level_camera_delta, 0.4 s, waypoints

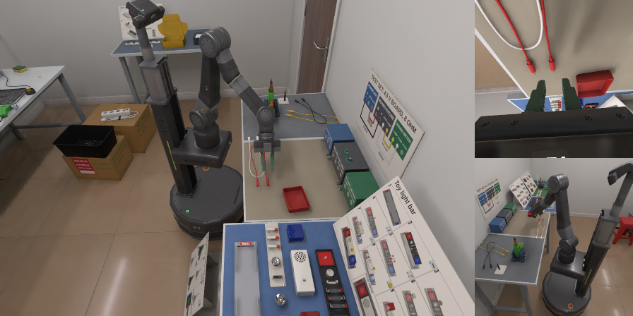R 82 826 810, 1 83 -56, 100 -1 1, 26. Base. Camera 1699, -4 68 73, 100 6 0

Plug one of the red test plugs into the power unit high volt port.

R499556479500496501500 B500500500
